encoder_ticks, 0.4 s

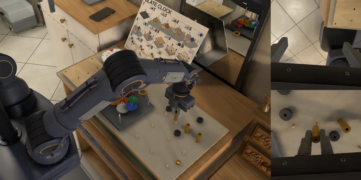R joints 15 39 4 80 -26 59 1, 535 -336 75, 0 0 -100, 1 -100 0, 15. L joints 7 -2 4 88 -20 93 -4, 364 340 338, 0 0 -100, 0 -100 0, 110. Torso joints 479. Base. Camera -46 -748 914, 46 53 -71, 76 -65 1
2213,2490,2090,2963,1755,2721,2057,15,2128,2031,2092,3044,1821,3102,1999,110,479,0,0,2048

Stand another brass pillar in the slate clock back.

2122,2397,2093,3109,1750,2708,2169,0,2128,2031,2092,3044,1821,3102,1998,110,479,0,0,2048
